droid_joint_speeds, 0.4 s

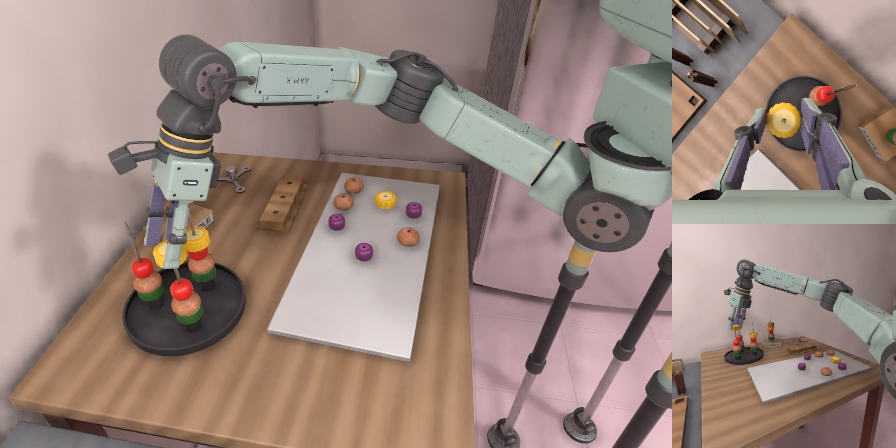R joints 47 108 -78 75 -80 85 12, 878 -43 182, 35 13 -93, 33 -94 0, 43. Torso joints 614. Base. Camera 730 498 613, -13 -77 -62, -98 18 -2

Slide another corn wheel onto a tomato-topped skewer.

[0.06, -0.12, -0.10, 0.18, -0.09, -0.15, 0.08, 0.52, 0.000, 0.000, 0.000, 0.000]
